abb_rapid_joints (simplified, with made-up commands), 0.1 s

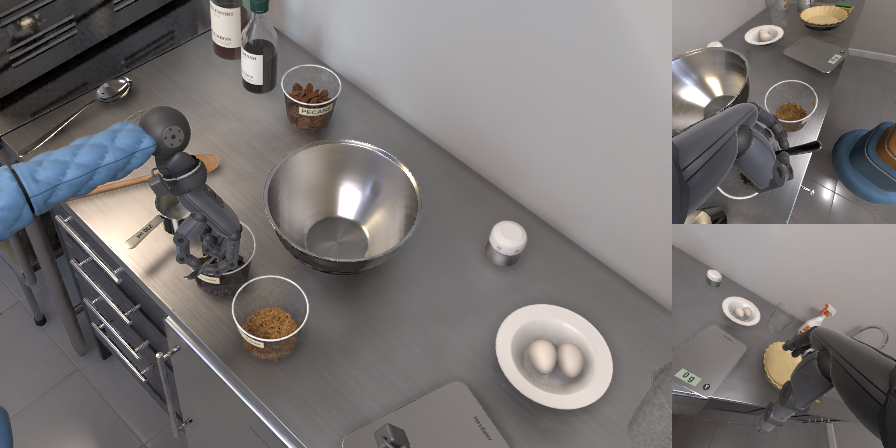R joints 121 13 -83 91 -101 94 -103, 519 6 1207, 0 0 -100, 100 0 0, 96, tips 17 -13 122, 29 106 124, 6 107 125, -18 107 121. L joints 127 84 -121 77 122 -85 -24, 407 533 1018, -43 -26 -86, -85 43 30, 0, tips 17 -34 108, 24 -53 109, 6 -44 68, -13 -41 60. Torso joints 348. Camera 219 -103 1967, 34 52 -78, 88 -46 8
T_ROB_R: MoveAbsJ [121.0,13.2,-83.2,91.2,-101.3,94.3,-103.1], v10, fine, tool0;
T_ROB_R: g_MoveTo 96.0;
T_ROB_R: Set_thumb [16.8,-12.7,121.9];
T_ROB_R: Set_index [29.1,105.9,123.5];
T_ROB_R: Set_middle [5.6,107.0,124.6];
T_ROB_R: Set_ring [-18.0,106.8,121.1];
T_ROB_L: MoveAbsJ [126.7,84.5,-121.0,77.0,121.9,-84.8,-24.1], v10, fine, tool0;
T_ROB_L: g_MoveTo 0.0;
T_ROB_L: Set_thumb [17.1,-34.1,108.0];
T_ROB_L: Set_index [24.4,-52.7,109.2];
T_ROB_L: Set_middle [5.6,-44.0,67.7];
T_ROB_L: Set_ring [-13.3,-41.3,60.1];
Set_torso [347.9];

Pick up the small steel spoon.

T_ROB_L: MoveAbsJ [126.3,84.1,-121.3,76.5,122.3,-84.4,-24.6], v40, fine, tool0;
T_ROB_L: Set_thumb [19.1,-39.1,105.1];
T_ROB_L: Set_index [24.5,-49.1,107.3];
T_ROB_L: Set_middle [5.6,-44.0,66.6];
T_ROB_L: Set_ring [-13.5,-41.7,59.8];
